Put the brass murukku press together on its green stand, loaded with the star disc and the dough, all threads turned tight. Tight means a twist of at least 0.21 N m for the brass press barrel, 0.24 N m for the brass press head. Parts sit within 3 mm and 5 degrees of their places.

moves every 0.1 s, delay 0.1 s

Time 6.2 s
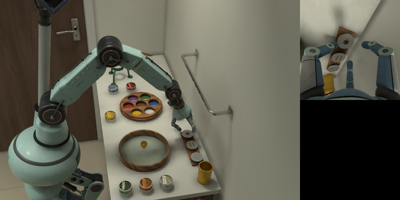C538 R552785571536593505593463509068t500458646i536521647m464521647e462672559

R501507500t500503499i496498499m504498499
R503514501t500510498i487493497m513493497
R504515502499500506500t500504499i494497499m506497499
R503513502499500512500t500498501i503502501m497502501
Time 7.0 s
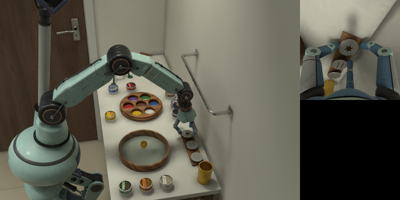C538 R553794572513599502599487509063t500460646i534520646m466520646e472683560

R501509500498500510500
R500509500499500505500
R500505500
hold
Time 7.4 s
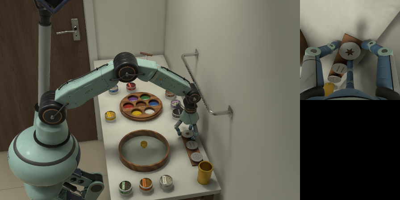C538 R553797572500600500600500509064t500460646i535520647m465520647e477692561

R500500500
hold
Rt500505500i496498500m504498500
hold
Rt500505500i496498500m504498500
Rt500505500i496498500m504498500
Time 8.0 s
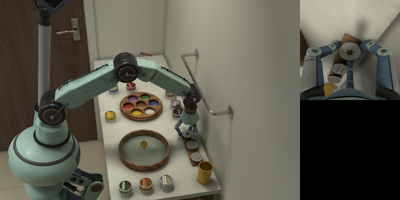C538 R553798572500600500600500509058t500464646i532519647m468519647e478693561

Rt500502500i496497500m504497500
Ri497498499m503498499
Rt500503499i496497499m504497499
Ri496498499m504498499
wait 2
R499493500500499498500
R498486500501499494500
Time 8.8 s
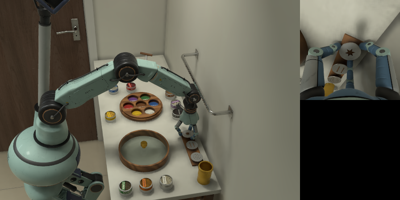C538 R553797572500600500600500510054t500466647i530518647m470518647e477692561

R496484500502500489500
R494485499503500485500
R493486498503500482500
R492487498502500482500
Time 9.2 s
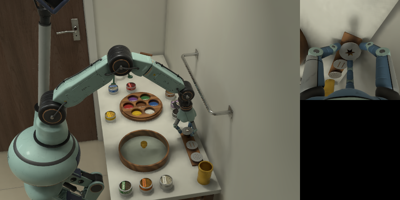C538 R552792572516599503598484510054t500466647i530518647m470518647e470682560

R490485499502499484500
R487482502502498486500
R479480511501496491500
R472480522500494497500
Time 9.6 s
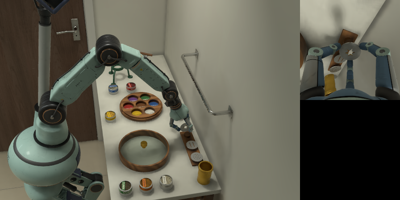C538 R548785572539592506591460510054t500466647i530518647m470518647e459669558

R469483532499492500500
R468488539499490501500
R469493542499488501500
R470496542500488500500
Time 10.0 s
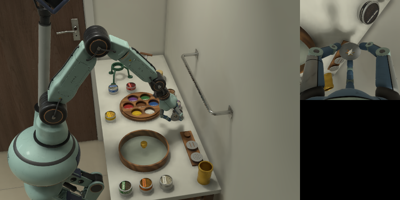C538 R535777585541591510588458521054t500466647i530518647m470518647e448661561

R471497543500488500500
R471497543500487500500
R470498544499487500500
R471499543499487500500
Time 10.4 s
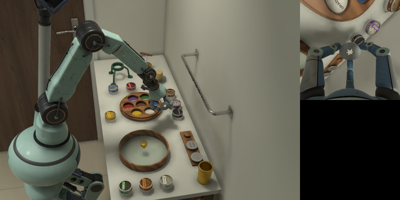C538 R521776606539590518581457540054t500466647i530518647m470518647e441658566

R471498544500487500500
R471498543500487501500
R470498545499486502500
R471498544498487502500
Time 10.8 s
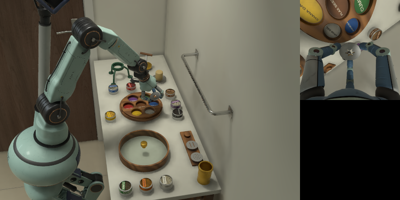C538 R509775622535591523573458553054t500466647i530518647m470518647e439657569

R471498544496487503500
R471498544495487505500
R472498544495487506500
R472498543495487505500
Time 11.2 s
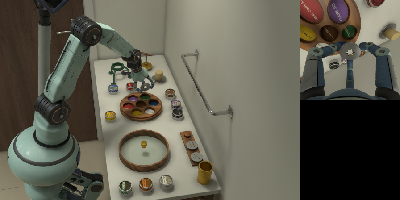C538 R496774642526594523563465569054t500466647i530518647m470518647e437659577

R471498544494487505500
R471498544494487506500
R471498545493488506500
R472498544493489505500
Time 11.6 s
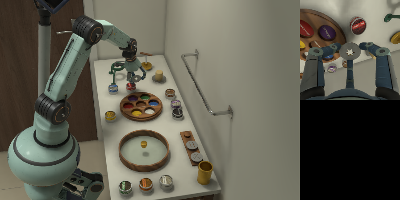C538 R483773661514597518550477583054t500466647i530518647m470518647e437664588

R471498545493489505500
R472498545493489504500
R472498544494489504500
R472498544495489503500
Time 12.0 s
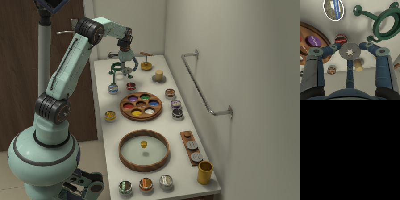C538 R470773680505599508537490592054t500466647i530518647m470518647e435673603

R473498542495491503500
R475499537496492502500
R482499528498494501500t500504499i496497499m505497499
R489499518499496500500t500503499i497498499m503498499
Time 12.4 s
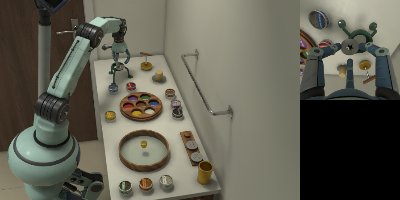C538 R458772697500600501524499597049t500468646i528516646m472516646e431686617

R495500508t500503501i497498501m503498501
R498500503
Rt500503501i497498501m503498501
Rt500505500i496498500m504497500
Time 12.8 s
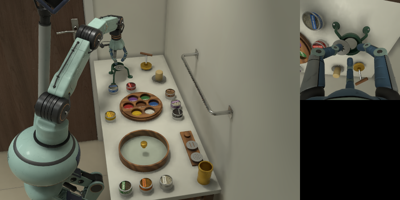C538 R455772702500600500520500598041t500471647i525514647m475514647e429690621

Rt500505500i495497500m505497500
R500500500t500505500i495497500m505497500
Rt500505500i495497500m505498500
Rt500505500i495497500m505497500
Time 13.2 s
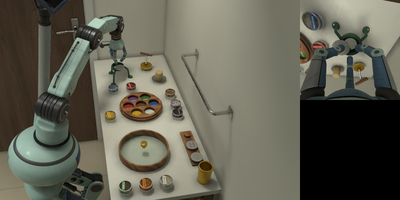C538 R455772702500600500520500598030t500477647i520511647m480511647e429690621

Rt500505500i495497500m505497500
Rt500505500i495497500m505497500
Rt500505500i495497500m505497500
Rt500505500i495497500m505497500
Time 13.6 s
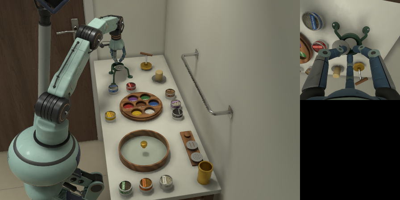C538 R455772702500600500520500598017t500483647i514508647m486508647e429690621

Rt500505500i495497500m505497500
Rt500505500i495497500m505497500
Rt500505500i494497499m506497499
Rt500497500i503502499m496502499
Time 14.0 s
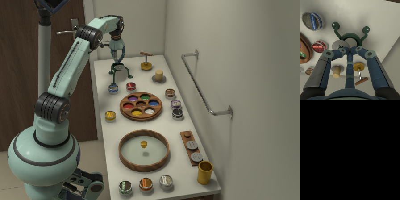C538 R455772702500600500520500598004t500490647i508505647m492505647e429690621

R501500499500501500500t500483500i516509499m484509499
R501501498t500477500i526515500m474515500
R502501496500502500500t500474499i524514500m476514500
R502501496500503500500t500483500
